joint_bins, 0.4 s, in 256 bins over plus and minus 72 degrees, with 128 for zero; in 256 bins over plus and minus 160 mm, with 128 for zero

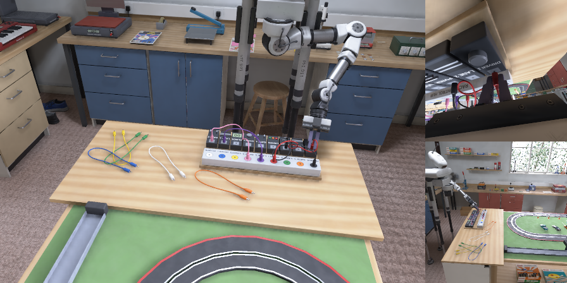R joints -109 99 124 137 153 25 124, 585 199 63, 69 -9 -72, 14 99 1, 11. Torso joints 676. Base. Camera 1771 -43 890, -80 -12 -58, -17 99 2

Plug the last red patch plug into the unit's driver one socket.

126 123 128 127 125 130 136 0 126 128 128 128
